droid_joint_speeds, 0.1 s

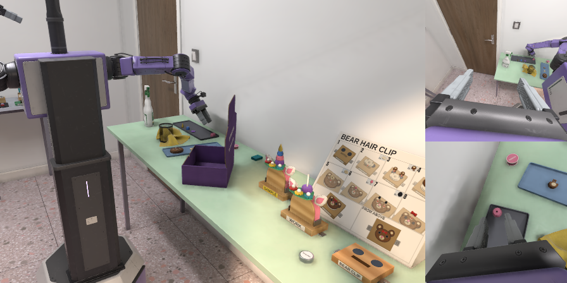R joints 81 120 66 93 33 100 106, 65 -730 86, -55 -26 -79, -43 90 0, 36. L joints 135 58 88 97 129 79 -61, 437 111 637, 17 -87 -47, -98 -12 -15, 94. Torso joints 756. Base. Camera -1555 248 647, 80 -50 -34, -53 -85 0

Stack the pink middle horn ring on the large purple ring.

[0.14, 0.03, -0.23, -0.09, 0.04, -0.22, 0.14, 0.61, 0.00, 0.01, 0.00, 0.01, 0.00, 0.00, 0.00, 0.00, 0.001, 0.000, 0.000, 0.00]
